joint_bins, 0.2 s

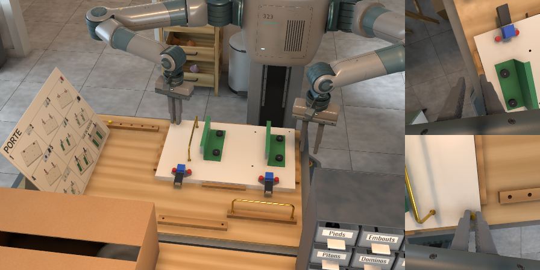R joints 80 77 -88 142 -97 87 80, 371 -359 842, 0 0 -100, -26 -97 0, 11. L joints 108 28 -108 107 -77 77 -115, 564 101 929, 0 0 -100, -18 -98 0, 30. Torso joints 628. Base. Camera 1725 -68 1935, -76 -11 -65, -14 99 -1

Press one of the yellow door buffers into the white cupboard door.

131 129 131 130 133 131 129 0 128 128 128 129 128 128 129 60 128 128 128 128
